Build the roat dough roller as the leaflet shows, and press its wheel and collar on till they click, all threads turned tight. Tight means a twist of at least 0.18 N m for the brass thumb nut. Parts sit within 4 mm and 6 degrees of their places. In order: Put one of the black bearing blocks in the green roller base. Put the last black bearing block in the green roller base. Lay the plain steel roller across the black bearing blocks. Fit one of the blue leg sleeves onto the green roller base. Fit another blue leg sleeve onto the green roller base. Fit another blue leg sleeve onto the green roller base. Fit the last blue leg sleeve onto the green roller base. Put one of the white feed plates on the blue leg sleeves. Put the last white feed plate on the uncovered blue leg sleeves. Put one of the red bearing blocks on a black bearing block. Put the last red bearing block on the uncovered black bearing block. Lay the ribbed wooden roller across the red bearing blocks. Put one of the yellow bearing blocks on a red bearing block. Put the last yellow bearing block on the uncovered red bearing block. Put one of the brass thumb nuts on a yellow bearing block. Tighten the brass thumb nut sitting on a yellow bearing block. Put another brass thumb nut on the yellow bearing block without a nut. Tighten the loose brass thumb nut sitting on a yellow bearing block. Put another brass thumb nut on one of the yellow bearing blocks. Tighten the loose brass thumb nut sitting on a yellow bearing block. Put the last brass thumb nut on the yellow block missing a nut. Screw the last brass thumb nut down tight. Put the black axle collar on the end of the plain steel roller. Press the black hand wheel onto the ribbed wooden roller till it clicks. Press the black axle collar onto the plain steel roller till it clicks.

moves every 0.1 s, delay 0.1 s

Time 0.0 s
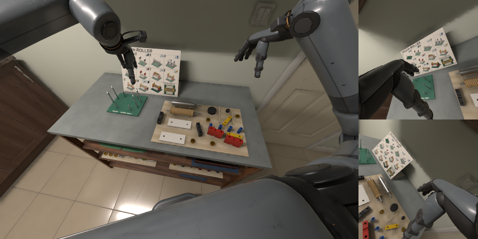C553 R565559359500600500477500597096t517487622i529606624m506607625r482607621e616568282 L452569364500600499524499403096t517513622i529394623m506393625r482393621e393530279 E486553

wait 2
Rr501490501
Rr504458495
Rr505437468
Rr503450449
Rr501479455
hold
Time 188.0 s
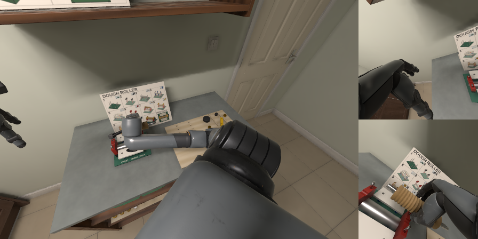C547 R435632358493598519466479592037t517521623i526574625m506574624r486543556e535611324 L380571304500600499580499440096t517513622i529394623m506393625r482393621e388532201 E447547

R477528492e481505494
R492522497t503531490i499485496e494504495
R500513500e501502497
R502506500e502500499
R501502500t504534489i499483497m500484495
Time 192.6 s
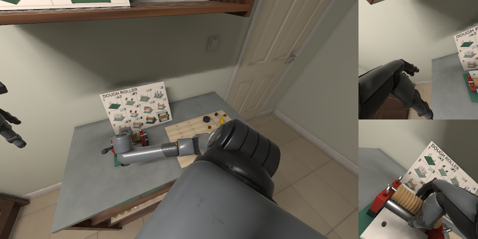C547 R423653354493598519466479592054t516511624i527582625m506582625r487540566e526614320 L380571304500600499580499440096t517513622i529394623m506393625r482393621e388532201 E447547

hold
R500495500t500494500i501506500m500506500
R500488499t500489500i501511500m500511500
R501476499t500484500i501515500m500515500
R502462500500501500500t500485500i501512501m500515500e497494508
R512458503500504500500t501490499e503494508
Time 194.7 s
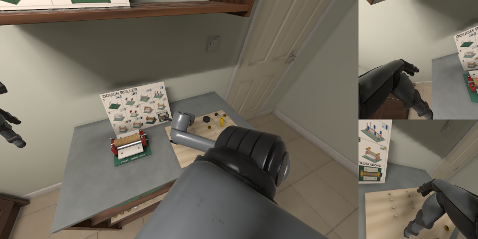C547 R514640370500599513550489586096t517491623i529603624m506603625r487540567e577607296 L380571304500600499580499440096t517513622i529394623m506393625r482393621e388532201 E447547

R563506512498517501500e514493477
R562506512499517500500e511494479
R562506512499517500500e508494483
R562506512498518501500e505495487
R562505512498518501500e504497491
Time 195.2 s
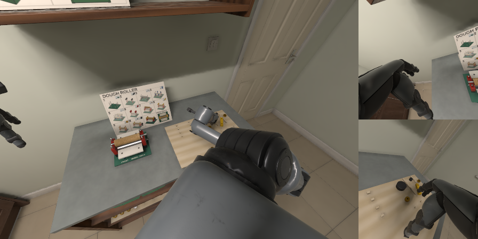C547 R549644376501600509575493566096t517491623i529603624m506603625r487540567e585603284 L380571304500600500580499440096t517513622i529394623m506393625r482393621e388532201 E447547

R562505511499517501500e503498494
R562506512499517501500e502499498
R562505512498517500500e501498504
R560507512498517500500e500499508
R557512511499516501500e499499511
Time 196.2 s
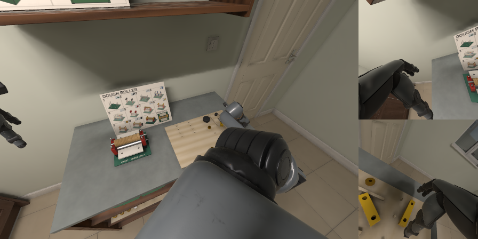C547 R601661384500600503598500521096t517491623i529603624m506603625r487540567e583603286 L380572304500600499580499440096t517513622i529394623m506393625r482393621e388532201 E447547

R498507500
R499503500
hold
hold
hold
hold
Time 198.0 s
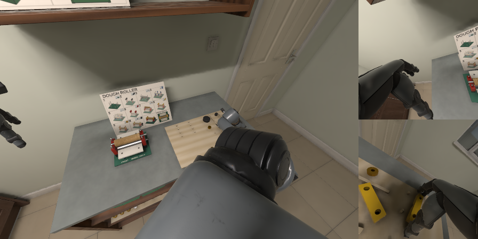C547 R600672384499600503598500522096t517491623i529603624m506603625r487540567e581606288 L380571304500600499580499440096t517513622i529394623m506393625r482393621e388532201 E447547

Rt500506501i500495501m500498500
Rt500512501i499490501m500492500
Rt499513500i499487500m500489499
Rt499504500i499490500m500489500
Rt500498500i500503500m500495500
Rt501509501i500499500m500499500
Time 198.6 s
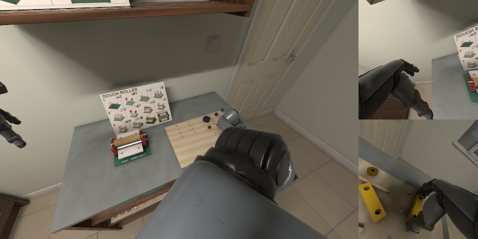C547 R600672384499600503598500522077t516498623i528592625m506592624r487540567e581606288 L380571304500600499580499440096t517513622i529394623m506393625r482393621e388532201 E447547

Rt501522501i500493501m500496500r500500497
Rt501531498i499487500m500490499
Rt502530498i499486501m500486499r500500497
Rt502528498i499485501r500500497
Rt503527498r500500497
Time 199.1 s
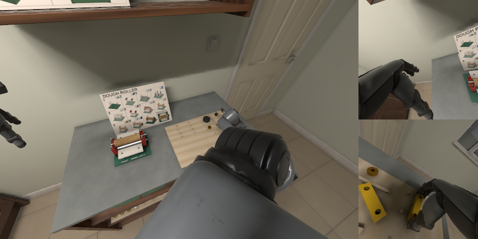C547 R600672384499600503598500522074t516504624i528594625m506594624r487540563e581606288 L380571304500600499580499440096t517513622i529394623m506393625r482393621e388532201 E447547

Rr500500497
Rr500500497
R500498500
R500492500r500501498
R500483500
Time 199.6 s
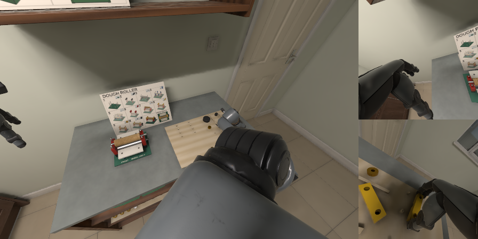C547 R600671384499600503598500522074t516504624i528594625m506594624r487540559e581606288 L380571304500600499580499440096t517513622i529394623m506393625r482393621e388532201 E447547

R500469500
R497457499500499500500r500501499
R482456496500495500500e511490493
R465463492500491500500
R451477489499488500500
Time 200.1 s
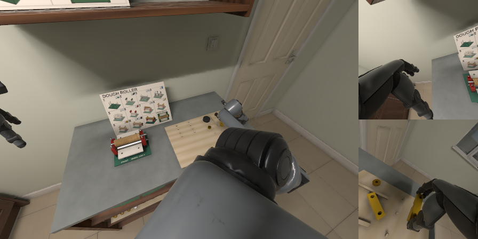C547 R594652384499600504596500526074t516504624i528594625m506594624r487542557e584602286 L380571304500600499580499440096t517513622i529394623m506393625r482393621e388532201 E447547

R442489488499486500500
R438495488500485500500e498502496
R437496488500484500500e499501499
R437496487499484501500e497503503
R438495487499484501500e495505507
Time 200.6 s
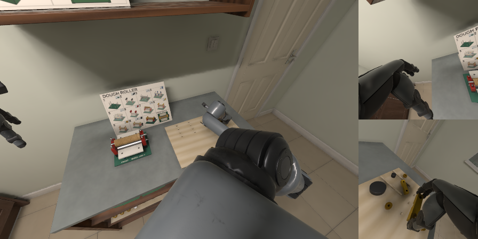C547 R563647377499600503586499552074t516504624i528594625m506594624r487542557e585603282 L380572304500600499580499440096t517513622i529394623m506393625r482393621e388532201 E447547

R438494488500484501500e493505511
R438494487500485500500e491506515
R438493487500485500500e489507518
R439492488500484501500e487508521
R439491488499484501500e483508524
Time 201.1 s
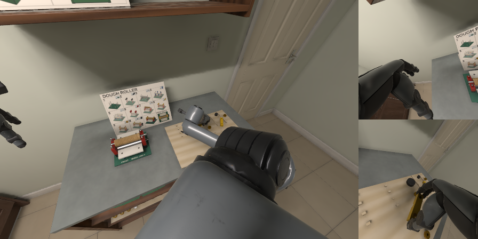C547 R529643371498600503567499574074t516504624i528594625m506594624r487542557e580606289 L380572304500600499580499440096t517513622i529394623m506393625r482393621e388532201 E447547

R439490487499485501500e479508527
R439490487500485501500t504527498r500501499
R439490488500484500500
R439490488499484500500
R439490487499485501500
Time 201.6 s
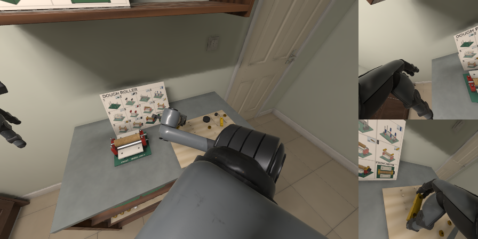C547 R495638365498600502543499590074t518503624i528594625m506593625r486543556e568610304 L380571304500600499580499440096t517513622i529394623m506393625r482393621e388532201 E447547

R439491487500485501500e463505526
R438492487500484501500
R439494487500484500500
R438496487500484501500
R438498488499484501500
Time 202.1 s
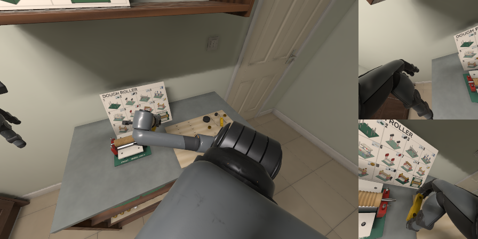C547 R461634358497600501514499599074t518503624i528594625m506593625r486543556e546614317 L380571304500600499580499440096t517513622i529394623m506393625r482393621e388532201 E447547

R438500487499485501500e457497513
R438500487500485501500
R439500488500484501500
R438500487500484501500t501527498
R439501487500485501500
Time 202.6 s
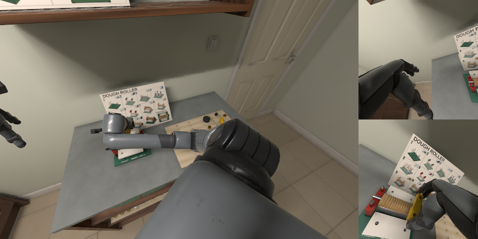C547 R427634351497600499485500599074t518503624i528594625m506593625r486543556e522612323 L380571304500600499580499440096t517513622i529394623m506393625r482393621e388532201 E447547

R445503489499487501500
R454507491499489501500e470489500
R472511494500493501500
R489513498500497501500
R498510500
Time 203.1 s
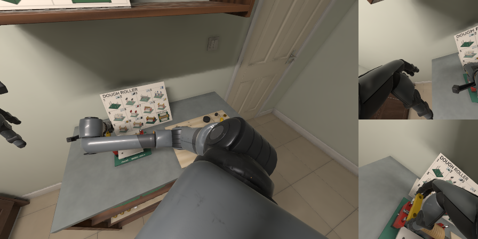C547 R404637346498600499466500594074t517504624i528594625m506593625r486543556e503606324 L380572304500600499580499440096t517513622i529394623m506393625r482393621e388532201 E447547

R501506500
hold
R500501500500500501500
hold
hold
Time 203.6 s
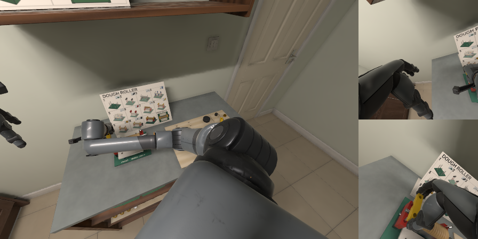C547 R403639346497600499465500594074t517504624i528594625m506593625r486543556e503607323 L380572304500600499580499440096t517513622i529394623m506393625r482393621e388532201 E447547

hold
R501499500500501501500
R501500500500502502500
R500503500500501502500
R500506499
R501507499
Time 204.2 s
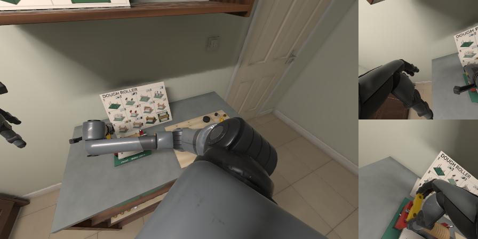C547 R403640347494600499467499594074t517504624i528594625m506593625r486543556e504608323 L380572304500600499580499440096t517513622i529394623m506393625r482393621e388532201 E447547

R501506500
R500507500
R500507500
R500505500
hold
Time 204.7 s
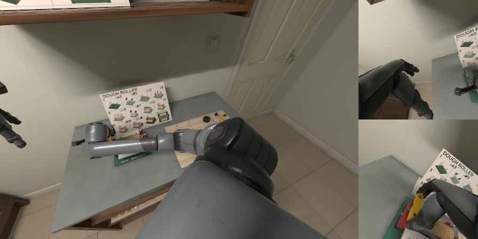C547 R403644346494600499467499594074t517504624i528594625m506593625r486543556e505609322 L380572304500600499580499440096t517513622i529394623m506393625r482393621e388532201 E447547

hold
hold
R500504500
R500508500
R500507499
hold
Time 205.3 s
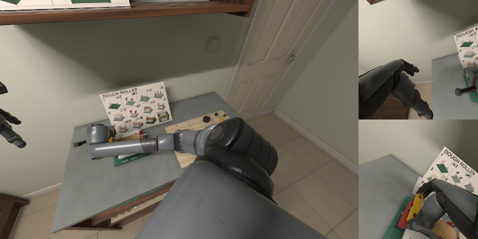C547 R403646346494600499467499594074t517504624i528594625m506593625r486543556e505609321 L380572304500600499580499440096t517513622i529394623m506393625r482393621e388532201 E447547

hold
hold
R500505500
R500509500
R500509500
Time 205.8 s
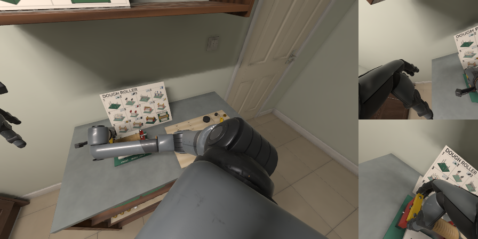C547 R403648346494600499467499594074t516504624i528594625m506593625r486543556e505609321 L380571304500600499580499440096t517513622i529394623m506393625r482393621e388532201 E447547

R500505500
hold
hold
R500501500t501514500i499492501m500493500
Rt500499500i500499500m500499500
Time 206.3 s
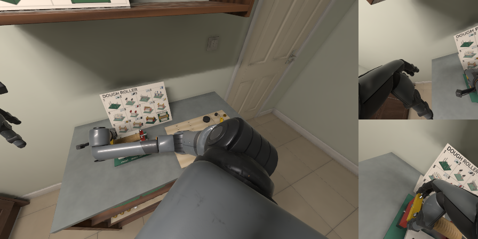C547 R403650346494600499467499594074t516503624i528594625m506593625r486543556e505610321 L380571304500600499580499440096t517513622i529394623m506393625r482393621e388532201 E447547

Ri500501500m500501500
Rt500499500i500502500m500502500
Rt500499500i500502500m500502500
Rt500498500i500503500m500503500
Rt500492500i501506500m500506500r500498504
Rt501493500i500504500m500504500r500497506
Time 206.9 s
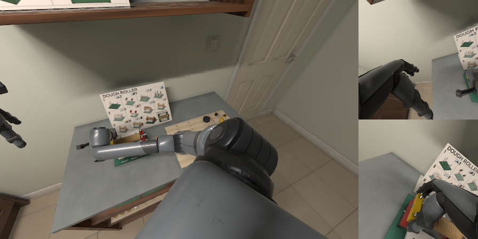C547 R403650346494600499467499594081t516500624i528597625m506596625r486543556e505610321 L380572304500600499580499440096t517513622i529394623m506393625r482393621e388532201 E447547

Rt501496500i500501500r500498507
Ri500499500r500499506
Ri500499500r500500504
hold
Rr500500501
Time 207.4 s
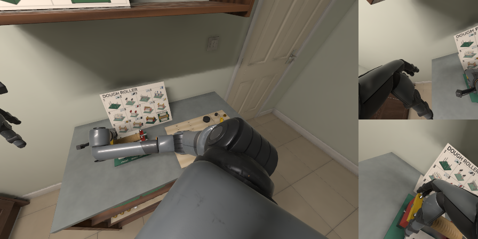C547 R403650346494600499467499594091t517493624i528600625m506600625r487540566e505610321 L380571304500600499580499440096t517513622i529394623m506393625r482393621e388532201 E447547

Rr500500501
hold
R501495500t500498500i500503500m500503500
R501488500
R503476501m500502500e501495507
R509463503e503494510
R523463508500502500500e515497511
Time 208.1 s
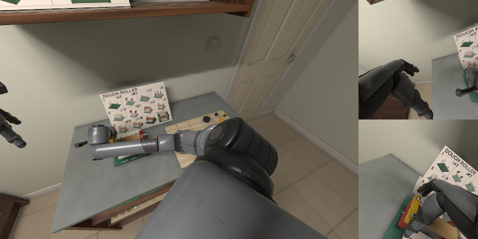C547 R404645347494600499467499594095t517491623i529603625m506603625r487540567e506609322 L380572304500600499580499440096t517513622i529394623m506393625r482393621e388532201 E447547

R543477514500504499500
R556490519500505499500
R561497521500505500500
R562500521500506499500
R561501521501506499500e554498499
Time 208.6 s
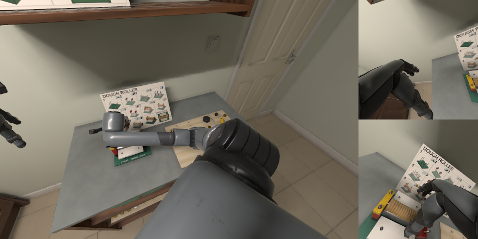C547 R427633354494600500473498596095t517491623i529603625m506603625r487540567e524610326 L380571304500600499580499440096t517513622i529394623m506393625r482393621e388532201 E447547

R561502521501505499500e555494497
R561502521500505499500e555492492
R561503520500506499500e553490488
R561505520501506499500
R560507521501506499500
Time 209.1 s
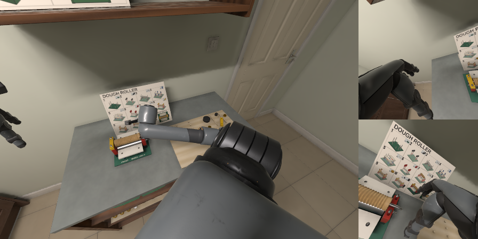C547 R460634366495600501484498599095t517491623i529603625m506603625r487540567e554607322 L380571304500600499580499440096t517513622i529394623m506393625r482393621e388532201 E447547

R559509521501506499500
R559510520501505499500
R560511520501505500500
R560511521501506500500e534483473
R560511521501506499500e528483475
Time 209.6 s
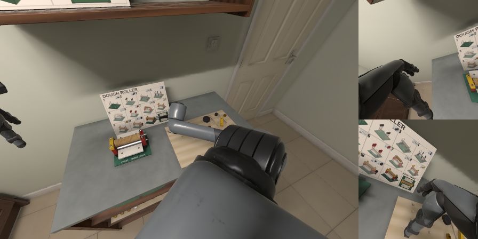C547 R494639377495600504494496600095t517491623i529603625m506603625r487540567e578599309 L380572304500600499580499440096t517513622i529394623m506393625r482393621e388532201 E447547

R560510520501506499500e523485476
R560510520501506499500
R560509520501505499500
R560507521501505499500
R560507521501506500500e511488487
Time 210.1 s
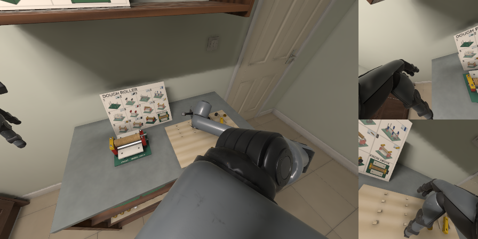C547 R527644388497600505504495600095t517491623i529603625m506603625r487540567e591591295 L380572304500600499580499440096t517513622i529394623m506393625r482393621e388532201 E447547

R560506521501506500500
R560505521501506499500
R560505520501505499500
R559507520501505500500
R558508520501506500500e503492505
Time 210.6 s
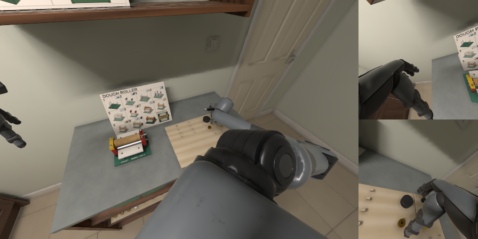C547 R560648399498600506514494599095t517491623i529603625m506603625r487540567e595586290 L380571304500600499580499440096t517513622i529394623m506393625r482393621e388532201 E447547

R550516517501505499500
R536529512501503499500
R520533507
R507526502
R500515500
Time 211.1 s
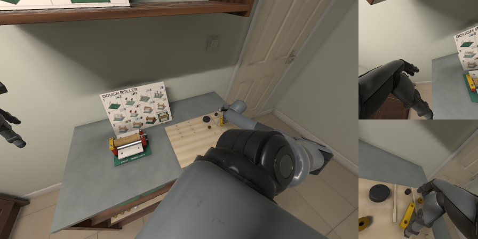C547 R583659406498600507520493598095t517491623i529603625m506603625r487540567e594587294 L380571304500600499580499440096t517513622i529394623m506393625r482393621e388532201 E447547

R499507499
R500503499500501500500
hold
hold
hold
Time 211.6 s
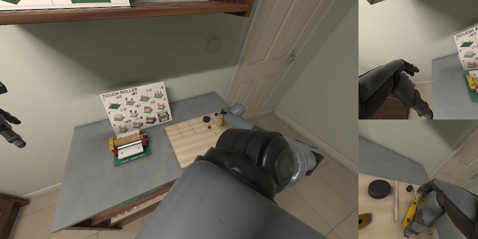C547 R584664407499600507521493597095t517491623i529603625m506603625r487540567e592590294 L380571304500600499580499440096t517513622i529394623m506393625r482393621e388532201 E447547

R499506499
R500512499
R500515499
R500514500
R500511500500501500500
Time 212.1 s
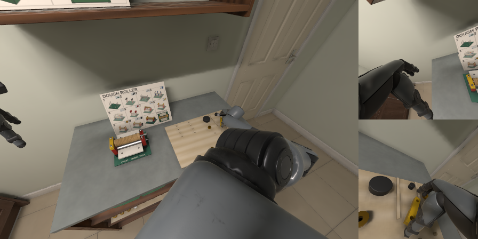C547 R583669406499600507521493597095t517491623i529603625m506603625r487540567e590592295 L380571304500600499580499440096t517513622i529394623m506393625r482393621e388532201 E447547

R500507500
R500503499
hold
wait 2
Rt500508500i499494500m500494500
Rt500513500i499488500m500489500
